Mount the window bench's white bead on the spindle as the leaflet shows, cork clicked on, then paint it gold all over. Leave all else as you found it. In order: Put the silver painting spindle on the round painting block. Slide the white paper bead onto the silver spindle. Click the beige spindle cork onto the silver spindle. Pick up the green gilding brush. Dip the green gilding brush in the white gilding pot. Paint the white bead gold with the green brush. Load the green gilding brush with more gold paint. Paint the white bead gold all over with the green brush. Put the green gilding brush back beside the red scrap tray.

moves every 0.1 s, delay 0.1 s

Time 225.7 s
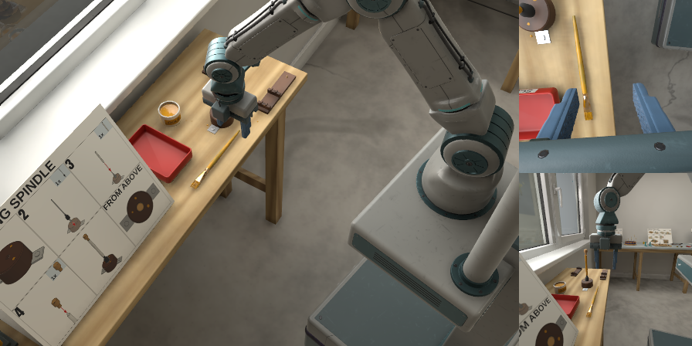C556 R482787470504600507584500446056e544668453

R546484493
R548485493
R545486493
R539488493
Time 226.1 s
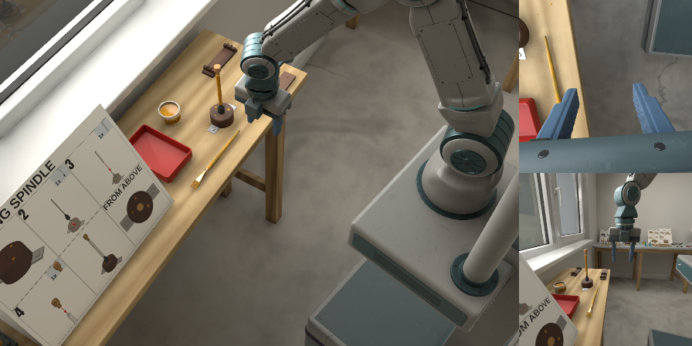C556 R502780467503600507584501446056e559659448

R523493496
R508498499
hold
hold
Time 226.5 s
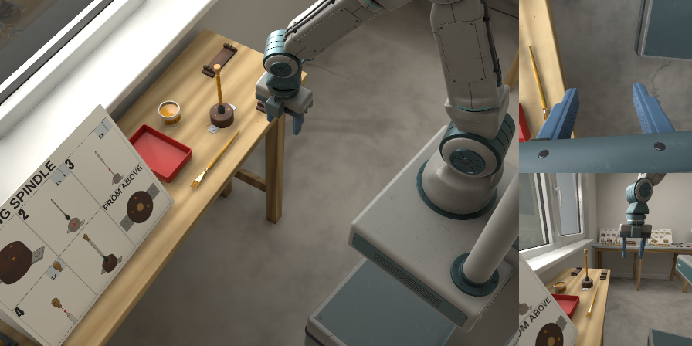C556 R508779466504600507584500446056e564656446

hold
hold
hold
hold
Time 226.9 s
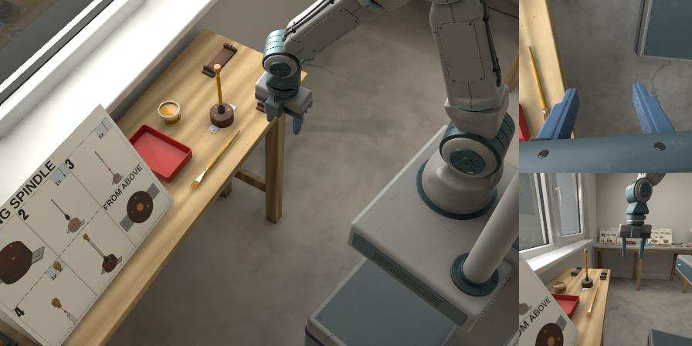C556 R508779466504600507584500446056e564656446

hold
hold
hold
hold
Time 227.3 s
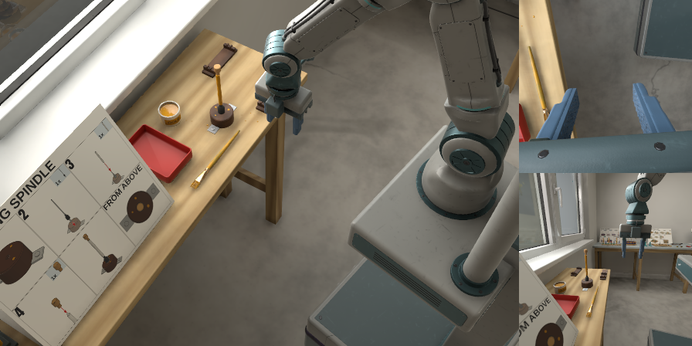C556 R508779466504600507584500446056e564656446

hold
hold
hold
hold
